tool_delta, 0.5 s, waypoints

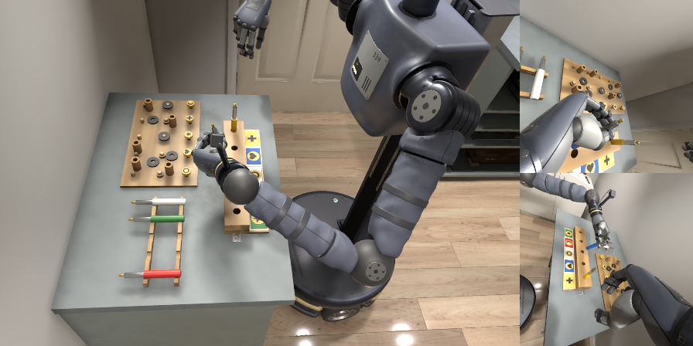R 31 602 929, 0 100 0, -52 0 -85, 35, tips 15 22 124, 24 72 125, 6 72 125, -10 40 67, -21 39 60. L -54 686 671, 17 18 97, 90 -43 -9, 6, tips 14 -36 124, 24 -56 125, 7 -57 125, -10 -43 56, -22 -42 51. Base. Camera 829, 6 77 63, 100 -8 0

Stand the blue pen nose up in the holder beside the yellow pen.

R500500500500500500501t500500500i500500500m500500500r500500500l501500500 L501536562483521546494t503481493i498509497m499509496r500501500l500500500 B500500500
